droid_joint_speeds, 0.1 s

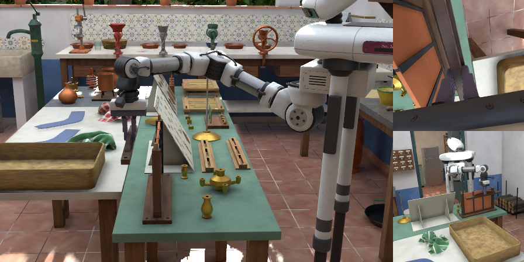R joints 8 113 -93 79 -68 92 -49, 726 316 228, 0 -1 -100, 87 50 0, 13. Torso joints 569. Base. Camera -144 1582 690, 43 -86 -28, -89 -45 1

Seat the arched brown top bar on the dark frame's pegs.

[0.03, 0.12, 0.41, -0.17, 0.02, 0.45, 0.08, 1.00, -0.001, 0.000, 0.000, 0.00]
